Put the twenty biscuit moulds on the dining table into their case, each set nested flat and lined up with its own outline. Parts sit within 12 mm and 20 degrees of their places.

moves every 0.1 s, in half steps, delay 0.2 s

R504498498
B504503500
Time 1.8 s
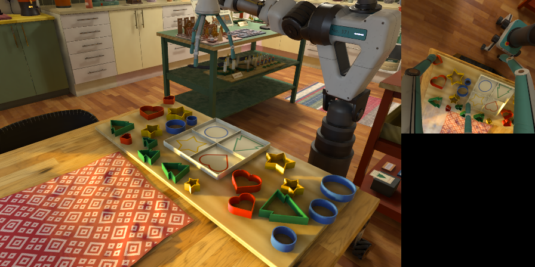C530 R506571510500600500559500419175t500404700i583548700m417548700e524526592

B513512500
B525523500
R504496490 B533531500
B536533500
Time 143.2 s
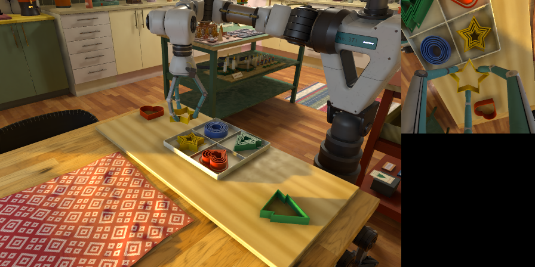C530 R489608457500600501400500508061t500465699i530517699m465520700e503532547

R525510409i495500500
R517510441498494501500
R510506472
hold
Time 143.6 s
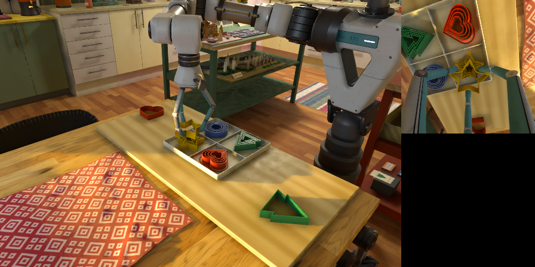C530 R493610442500600501400500504061t500465699i530518699m465520700e496529530

R503498497497500499500
hold
hold
hold
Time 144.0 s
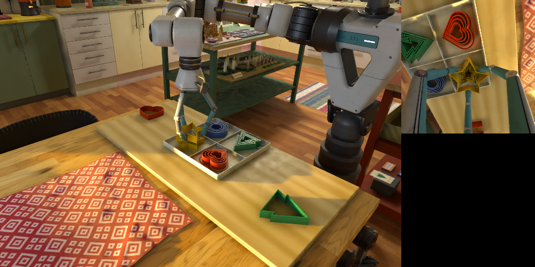C530 R493611441500600500400500503061t500465699i530518699m465520700e495530529

hold
Ri495501499
R503498501501500502500
hold
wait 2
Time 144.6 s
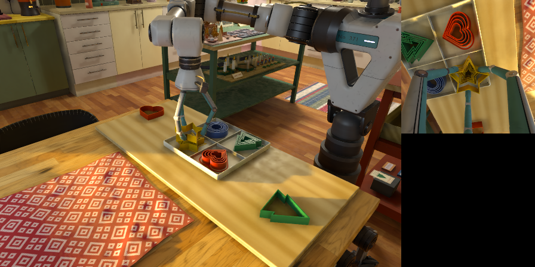C530 R493611441500600500400500503061t500465699i530518699m464520700e495530529

R506498498502494499500
R507500497504490498500
R507506497
R506514498
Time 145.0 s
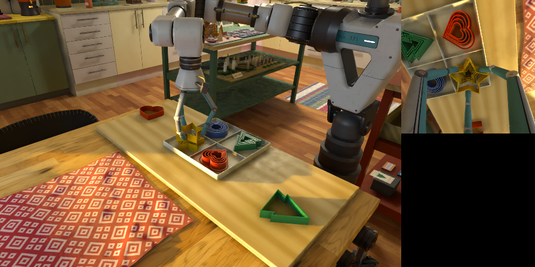C530 R493611441500600501400500500061t500465699i530518699m464520700e495530529

R504518498
R504522498
R504524500
R504526500
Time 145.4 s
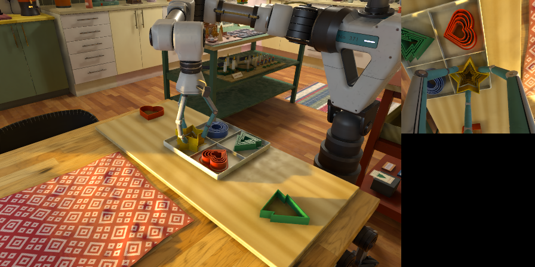C530 R494615440501600501400501499061t500465699i530518699m464520700e495531528

R503522501
R503518501
hold
hold
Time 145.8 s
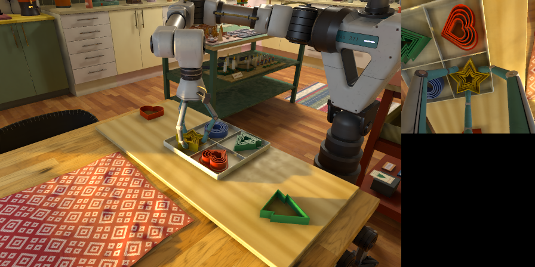C530 R494618441500600501400500499061t500465699i530518699m464520700e495533528

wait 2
R502498499t500502500i498500500m505496499
R502500499t500501500i500500501m500500501
Rt500499500i501501500m499500500
Rt500498500i501501500m499501500
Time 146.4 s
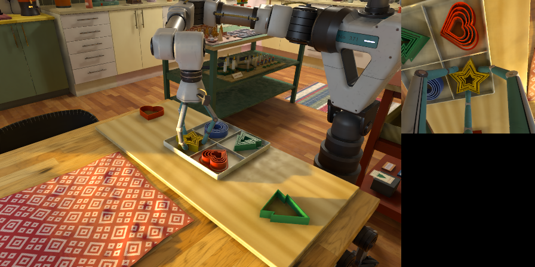C530 R494619441500600501400500499063t500465699i530518700m463521700e495533528

Rt500497500i502502500m499501500
R502494499t500497500i503502500m498501500
R502478499t500491500i509505500m494504500
R503458501t500488500i511505500m492504499
R500446504501506502500m495503499
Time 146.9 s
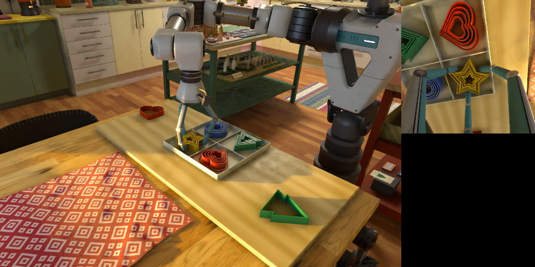C530 R494619441500600501400501499069t500461699i533520699m461523700e495533528

R495446513501518502500m499500500
R482460529500540500500m502499500e513484531
R471474545500564500500e517494547
R459486563500586500500e524504562
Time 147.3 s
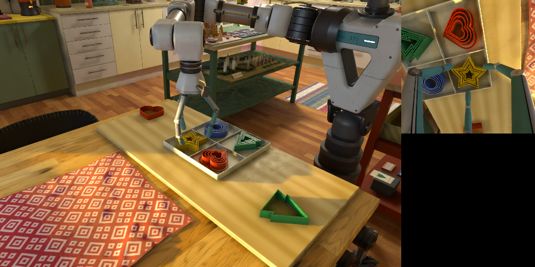C530 R493611442500600501400500505088t500450699i543525700m455526699e496530530

R451494575500602500500e528510566
R447496581500610500500
R446498583501614502500
R445498581501614502500
